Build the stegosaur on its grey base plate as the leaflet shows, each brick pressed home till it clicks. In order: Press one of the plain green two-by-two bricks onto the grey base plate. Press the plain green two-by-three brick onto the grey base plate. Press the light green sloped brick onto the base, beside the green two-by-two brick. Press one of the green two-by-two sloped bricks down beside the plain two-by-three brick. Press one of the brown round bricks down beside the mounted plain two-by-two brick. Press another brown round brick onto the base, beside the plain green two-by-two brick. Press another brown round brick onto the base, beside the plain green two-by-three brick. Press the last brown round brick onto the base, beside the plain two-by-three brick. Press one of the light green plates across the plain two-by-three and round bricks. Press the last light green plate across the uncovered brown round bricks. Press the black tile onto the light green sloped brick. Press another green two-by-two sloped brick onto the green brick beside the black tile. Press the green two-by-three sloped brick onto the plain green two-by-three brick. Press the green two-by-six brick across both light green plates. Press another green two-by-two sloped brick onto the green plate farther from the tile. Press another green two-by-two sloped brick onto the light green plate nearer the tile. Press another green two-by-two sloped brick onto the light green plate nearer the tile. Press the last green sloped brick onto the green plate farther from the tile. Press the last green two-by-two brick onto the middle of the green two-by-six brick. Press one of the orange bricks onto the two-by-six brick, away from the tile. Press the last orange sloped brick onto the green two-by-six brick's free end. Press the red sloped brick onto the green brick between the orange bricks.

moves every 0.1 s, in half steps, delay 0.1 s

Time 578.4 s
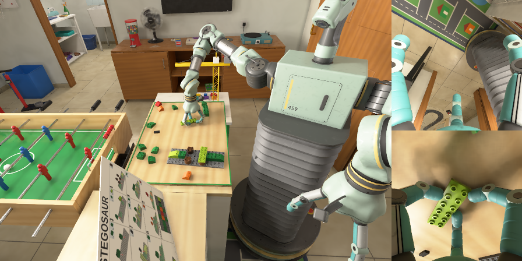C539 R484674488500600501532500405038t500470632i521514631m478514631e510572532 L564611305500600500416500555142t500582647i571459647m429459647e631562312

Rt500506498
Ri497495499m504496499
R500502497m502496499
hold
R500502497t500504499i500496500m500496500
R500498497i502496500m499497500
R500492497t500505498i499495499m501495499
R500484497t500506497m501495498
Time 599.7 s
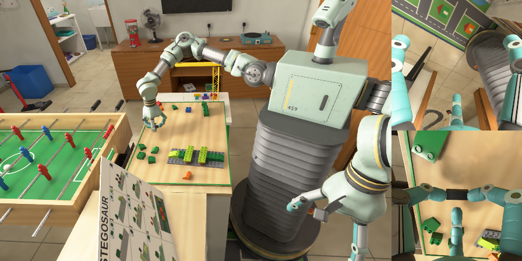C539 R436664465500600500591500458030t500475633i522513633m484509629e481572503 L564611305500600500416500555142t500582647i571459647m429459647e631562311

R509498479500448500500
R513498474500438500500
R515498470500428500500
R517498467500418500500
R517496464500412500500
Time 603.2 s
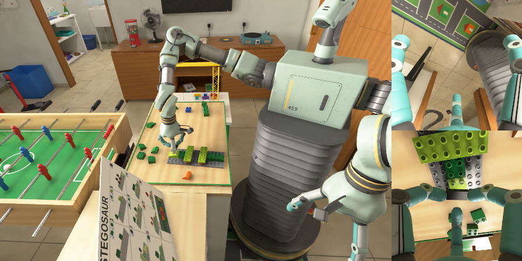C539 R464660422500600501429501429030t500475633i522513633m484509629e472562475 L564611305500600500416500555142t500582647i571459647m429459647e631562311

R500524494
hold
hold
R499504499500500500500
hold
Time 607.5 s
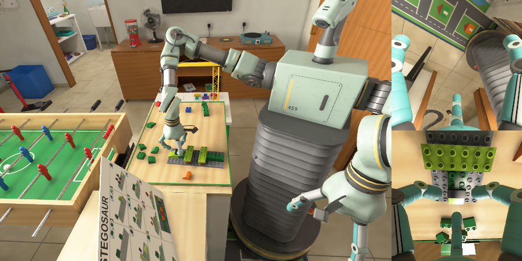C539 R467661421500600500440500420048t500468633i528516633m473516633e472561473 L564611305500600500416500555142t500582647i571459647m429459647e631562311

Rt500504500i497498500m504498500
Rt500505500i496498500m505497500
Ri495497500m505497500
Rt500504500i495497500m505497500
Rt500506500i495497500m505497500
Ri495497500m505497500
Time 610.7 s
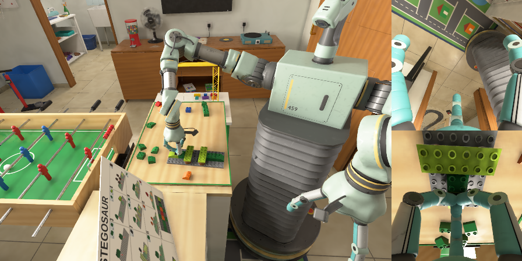C539 R467665421500600500441500420000t500492633i507503634m494502634e471563472 L564611305500600500416500555142t500582647i571459647m429459647e631562311

hold
R499522501
Rt500502499
R499518501t500508495i487493491m514495491
R500512500t500514490i480489483m521491483
R500506500t500517487i476487477m524488477
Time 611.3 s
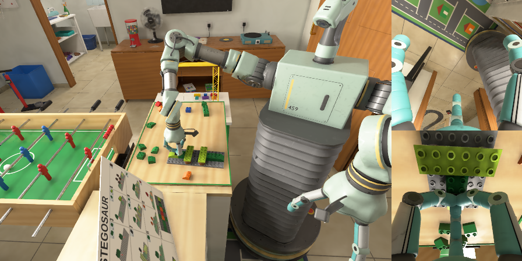C539 R468666421500600500441500420000t500493631i505502632m494502632e471564472 L564611305500600500416500555142t500582647i571459647m429459647e631562311

R499498499i478488478m523488478
R499480499
R499454499500500500500
R500446497
R501462496
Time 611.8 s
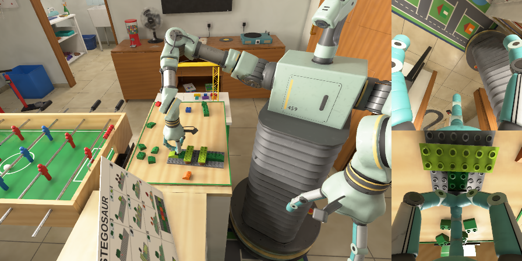C539 R467661421500600500440500420000t500493632i505503632m495502632e472562473 L564611305500600500416500555142t500582647i571459647m429459647e631562311

Rt500512490i482490483m519490483
Rt500508494i487492489m514492489
Rt500504497i492495494m508495494
Rt500500499i498498498m503498498
R498502496t500486507i495497501m506497501
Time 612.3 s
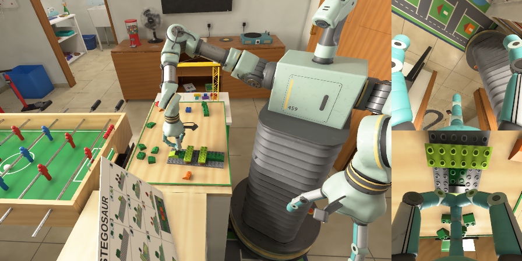C539 R467658421500600500441500420000t500492632i506502633m494502633e473559475 L564611305500600500416500555142t500582647i571459647m429459647e631562311

Rt500483507i515509508m485509508
Ri515510508m486510508
Ri515510508m485510508
Ri513508506m484510506
Ri510506504m484510504
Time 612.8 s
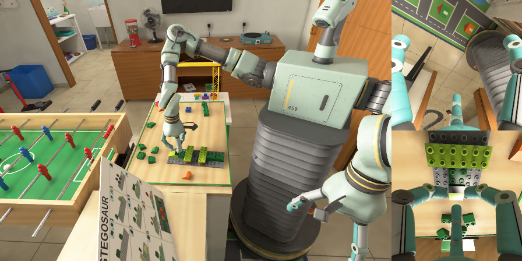C539 R467658421500600500441500420036t500475639i523513644m477513644e473559475 L564611305500600500416500555142t500582647i571459647m429459647e631562311

Rt500498502i506504502m484510503
Rt500495505i503502501m483510502
Rt500493506i501501501m483510501
Rt500494505m483510499
Rm483510498
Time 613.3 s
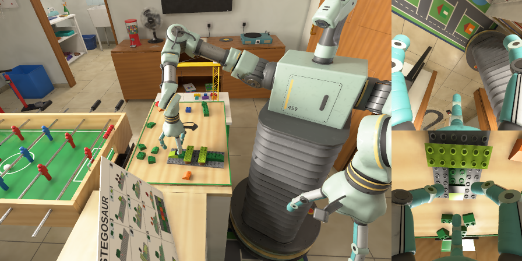C539 R467658421500600500441500420066t500468646i529517646m451528648e473559475 L564611305500600500416500555142t500582647i571459647m429459647e631562311

Rm483510496
Rm483510495
Rm483510494
Rm483510492
R499502501500510500500m486508493
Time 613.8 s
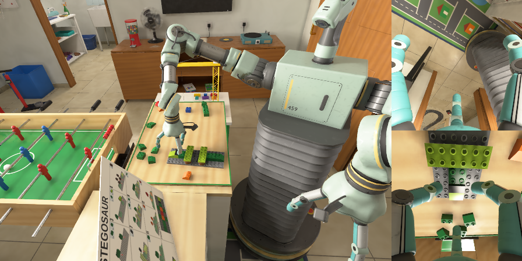C539 R467658421500600500441500420085t500466647i529517647m427542642e473559475 L564611305500600500416500555142t500582647i571459647m429459647e631562311

R496504513500528500500m489506494
R495504523500542500500m492504496
R495504528500552500500m494504496
R494504533500558500500m494503497
R493504537503566500500m495503497
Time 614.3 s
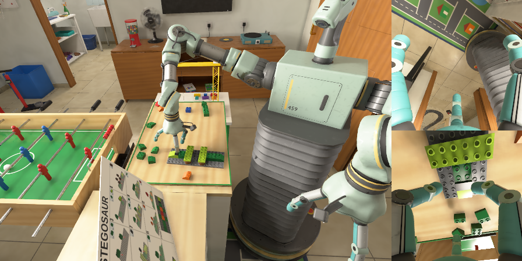C539 R467658426500600499420500440098t500466647i529517647m410552633e474561481 L564611305500600500416500555142t500582647i571459647m429459647e631562311

R491504541503576500500m495503497
R490504546503584500500m495503495
R490504551500590500500m496503496
R492504553500592500500m497502497
R492504553501592501500
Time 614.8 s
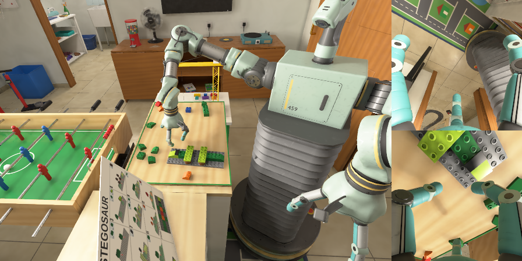C539 R465658437500600499400500498103t500467647i529517647m403556627e478564493 L564611305500600500416500555142t500582647i571459647m429459647e631562311

R492504553503592500500
R489502553503592500500
R489502553501592501500
R489502553501592501500
R490504554501592501500
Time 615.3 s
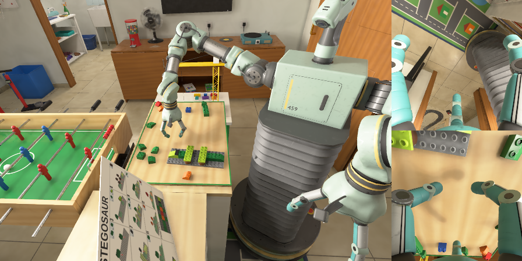C539 R463659450500600500421500561104t500467647i529517647m402557626e483560500 L564611305500600500416500555142t500582647i571459647m429459647e631562311

R489502555501592501500
R490502554501594499500
R490502554500592500500
R490504554500592500500
R490504554501592501500
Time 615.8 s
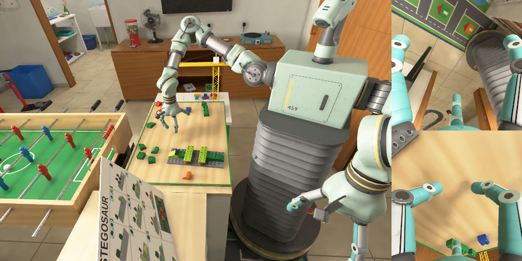C539 R461659462500600500478500598104t500467647i529517647m402557626e488556505 L564611305500600500416500555142t500582647i571459647m429459647e631562311

R490502554503592500500
R490502554501592499500
R490502554500592500500
R490502554501594501500e533484529
R490504554501592501500
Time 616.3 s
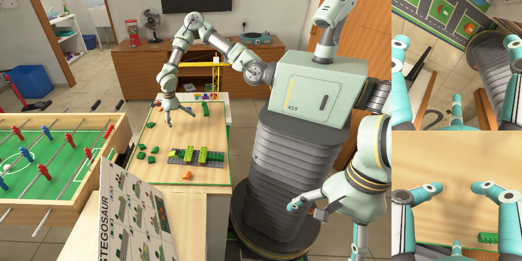C539 R459659474500600500545500589104t500467647i529517647m402557626e493554509 L564611305500600500416500555142t500582647i571459647m429459647e631562311

R490502554503592500500
R492502555501592499500
R492502555500592500500
R490502554501592501500
R490502554501592501500
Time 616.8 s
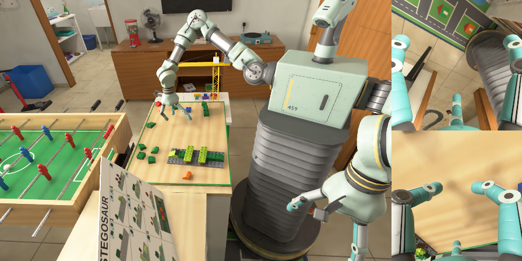C539 R457660486501600500589500546104t500467647i529517647m402557626e496553512 L564611305500600500416500555142t500582647i571459647m429459647e631562311

R490502554501592501500
R492504555500592500500
R490502554500592500500
R490502554500592500500
R490502554503592500500e520498516
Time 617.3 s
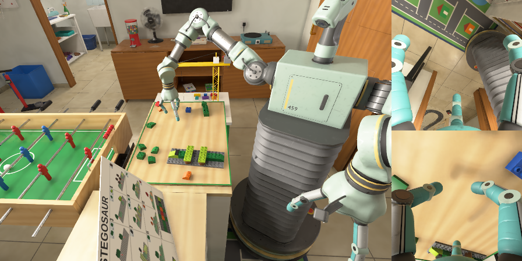C539 R455660499500600500596500473104t500467647i529517647m402557626e499551514 L564611305500600500416500555142t500582647i571459647m429459647e631562311

R492502555503592500500
R492502555503592500500
R492502555500592500500
R490502554500592500500
R490502551500586500500
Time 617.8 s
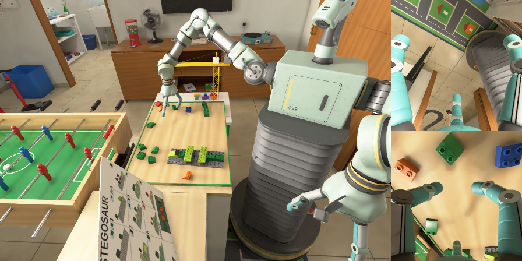C539 R453660511501600500562500422104t500467647i529517647m402557626e500551515 L564611305500600500416500555142t500582647i571459647m429459647e631562311

R491502544501578501500
R494502538501566501500
R494502533501558501500
R495500528500550500500
R495500528501548499500
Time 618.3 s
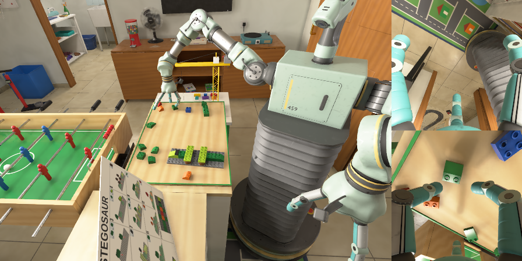C539 R452661521500600500510500400104t500467647i529517647m402557626e499552515 L564611305500600500416500555142t500582647i571459647m429459647e631562311

R496500521501538499500
R497500511501524501500
Re515504517
hold
R500500497500500500500
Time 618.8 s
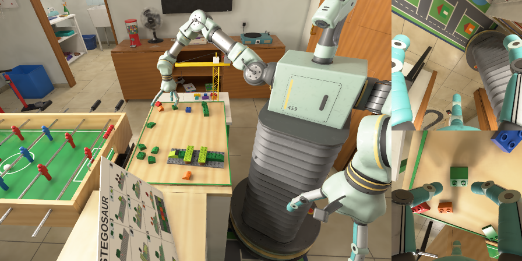C539 R451661524500600500492500400104t500467647i529517647m402557626e499553515 L564611305500600500416500555142t500582647i571459647m429459647e631562311

hold
hold
R504510496
R508520494
R510532493
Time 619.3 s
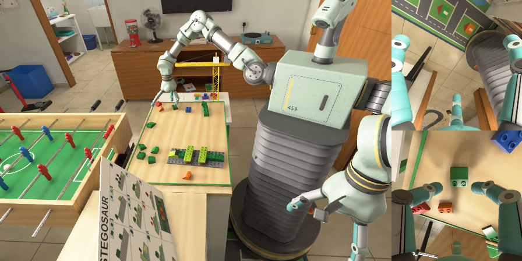C539 R452662524500600500492500400104t500467647i529517647m402557626e499553515 L564611305500600500416500554142t500582647i571459647m429459647e631562311

R505538494
R503536494
R500528497
R498516496
hold
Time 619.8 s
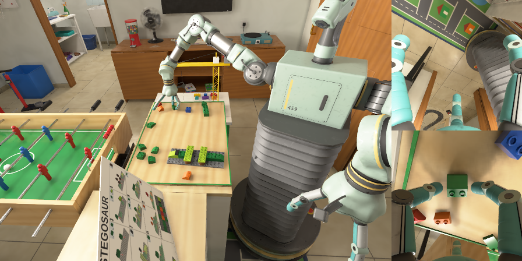C539 R452668524500600500492500400104t500467647i529517647m402557626e497557516 L564611305500600500416500555142t500582647i571459647m429459647e631562311

hold
hold
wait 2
Rt500509500i492495500
hold
hold
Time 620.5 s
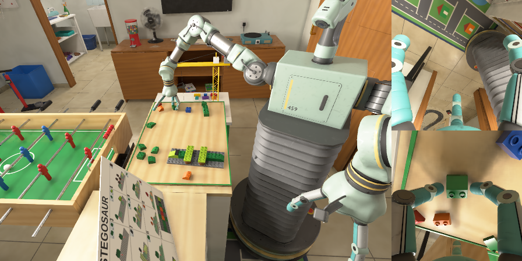C539 R452669524500600500492500400098t500471647i526515647m402557626e497557516 L564611305500600500416500555142t500582647i571459647m429459647e631562311

hold
Rt500504498i496498499
Rt500506497i495497499
Rt500507496i494496498
Ri494494498
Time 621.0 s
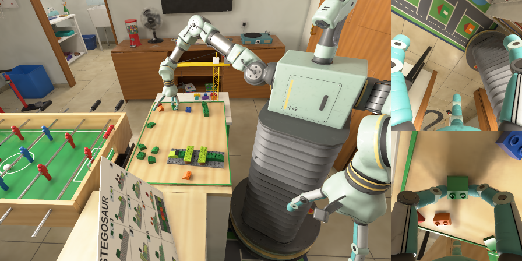C539 R452669524500600500492500400092t500477645i522515647m402557626e497557516 L564611305500600500416500555142t500582647i571459647m429459647e631562311

Rt500504498i494492497
Rt500503500i493490496
hold
hold
R501490496
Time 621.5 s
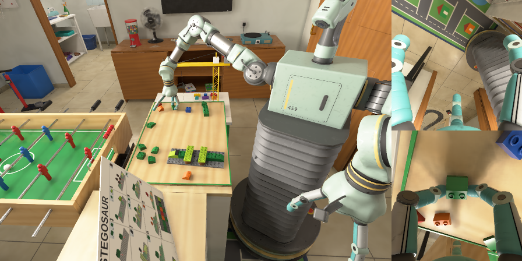C539 R452669524500600500492500400092t500475646i521513647m402557626e497557516 L564611305500600500416500555142t500582647i571459647m429459647e631562311

R501478496
R500462497
R500454497
R500458497
R501468496
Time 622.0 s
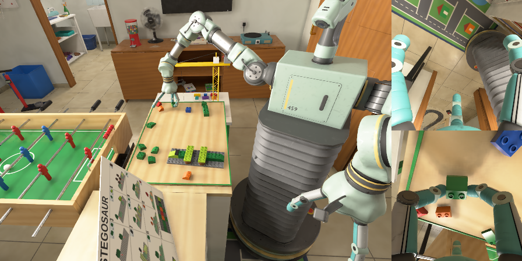C539 R452661524500600500492500400092t500475647i521513646m402557626e499552515 L564611305500600500416500555142t500582647i571459647m429459647e631562311

R498482496
hold
hold
hold
R501500496
hold
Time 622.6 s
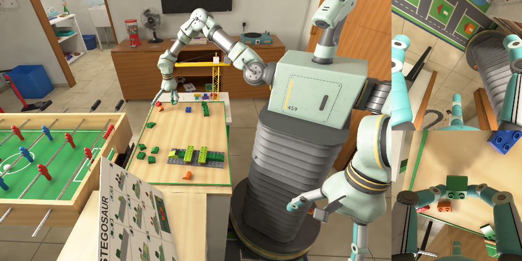C539 R452659524500600500492500400092t500475647i521513646m402557626e500551515 L564611305500600500416500555142t500582647i571459647m429459647e631562311

R504498487500494500500
R506498470500482500500
R510496449500466500500
R515494429499454501500
R519492413499442501500e518476501
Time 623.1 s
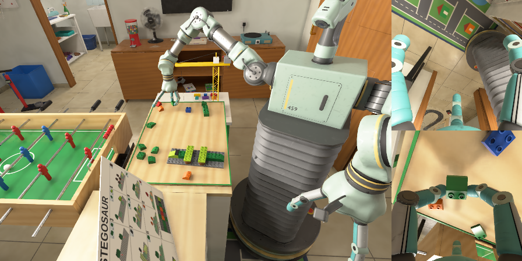C539 R454659518500600500505500400092t500475647i521513646m402557626e500550514 L564611305500600500416500555142t500582647i571459647m429459647e631562311

R525492397497430503500
R526492387497422503500
R529492382496418502500
R528490380496418502500
R528492380496418502500
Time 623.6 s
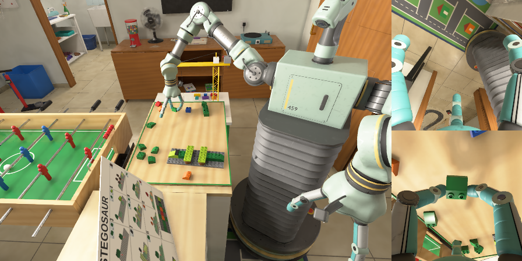C539 R459657494499600497560498420092t500475647i521513646m402557626e500544509 L564611305500600500416500555142t500582647i571459647m429459647e631562311

R528492380496418502500
R526492379494418500500e493498490
R526492379494418500500e488504492
R528492380493418499500
R528492380496418499500
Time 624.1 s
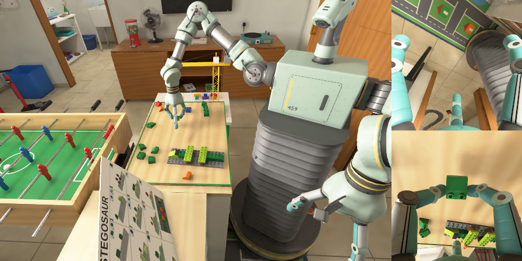C539 R465654469501600494595497469092t500475647i521513646m402557626e495544504 L564611305500600500416500555142t500582647i571459647m429459647e631562311

R526492379496416499500
R528492378496416499500
R528492378494418497500
R528492380496418496500
R525492380496418496500
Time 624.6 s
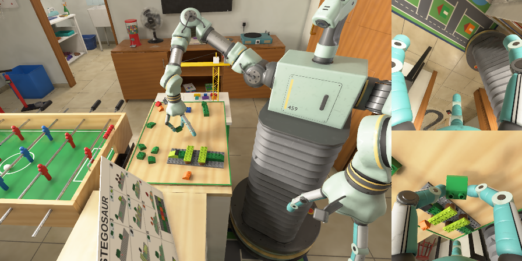C539 R471653446507600493597495524092t500475647i521513646m402557626e487549497 L564611305500600500416500555142t500582647i571459647m429459647e631562311

R525494383497422497500
R522496389497426497500
R520506403497434497500
R515518423497446497500
R510528449497460497500
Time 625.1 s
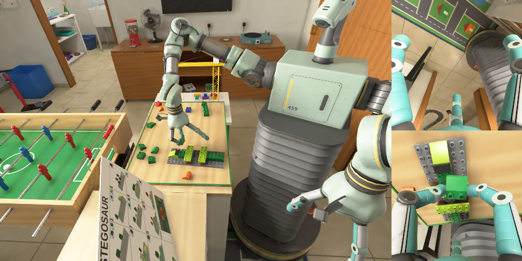C539 R476652424512599497569494572092t500475647i521513646m402557626e477555482 L564611305500600500416500555142t500582647i571459647m429459647e631562311

R505532472499478499500
R501528487499490499500
hold
hold
R498504496
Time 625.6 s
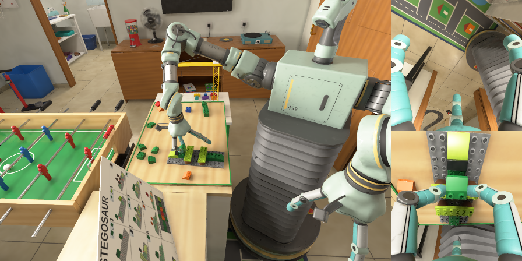C539 R477657420514599498558493581092t500475647i521513646m402557626e474557473 L564611305500600500416500555142t500582647i571459647m429459647e631562311

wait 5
R498504496
hold
hold
hold
R500502497499498501500
R500504500
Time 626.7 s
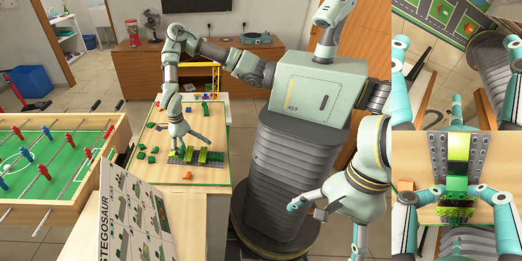C539 R477657419514599498558494581092t500475647i521513646m402557626e473558474 L564611305500600500416500555142t500582647i571459647m429459647e631562311

R500510500
R501516499
R500518497
R498516496
R497512494
